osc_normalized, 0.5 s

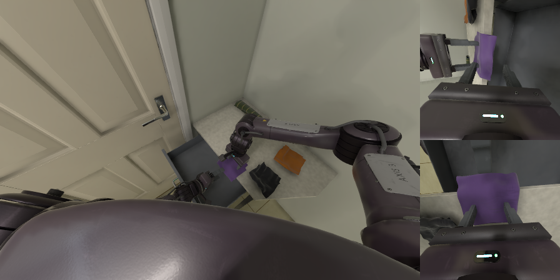R 434 -68 815, 0 0 -100, 71 71 0, 62. L 365 1 800, 66 -66 -36, -25 26 -93, 61. Base. Head 9 57. Camera 123 11 1487, 53 8 -84, 15 -99 0

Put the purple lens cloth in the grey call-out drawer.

[0.000, 0.000, 0.000, 0.000, 0.000, 0.000, -0.13, 0.156, -0.156, -0.022, -0.023, -0.019, 0.000, -0.27, 0.000, 0.000, 0.000, 0.000, 0.000]
